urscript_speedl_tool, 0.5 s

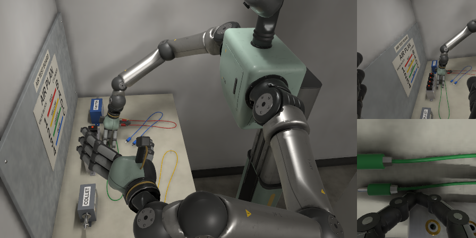R -317 1039 1103, -31 95 -10, 31 1 -95, 0, tips 0 -8 144, 23 86 142, 0 4 146, -23 88 140. L -110 455 469, -42 10 90, 87 34 36, 126, tips 0 76 145, 23 -74 147, 0 -74 147, -23 -74 147. Base. Camera 1939, 3 63 78, 100 -5 0

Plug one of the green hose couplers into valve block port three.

speedl(in_tool([0.049, 0.009, -0.018, 0.00, 0.00, 0.00]), a=5) # right
rq_move(255) # right
set_thumb([0.000, 0.000, 0.000]) # right
set_index([0.000, -0.013, 0.006]) # right
set_middle([0.000, 0.000, 0.000]) # right
set_ring([0.000, -0.007, 0.003]) # right
speedl(in_tool([0.000, 0.000, 0.000, 0.00, 0.00, 0.00]), a=5) # left
rq_move(0) # left
set_thumb([0.000, 0.000, 0.000]) # left
set_index([0.000, 0.000, 0.000]) # left
set_middle([0.000, 0.000, 0.000]) # left
set_ring([0.000, 0.000, 0.000]) # left
set_base([0.000, 0.000, 0.000])
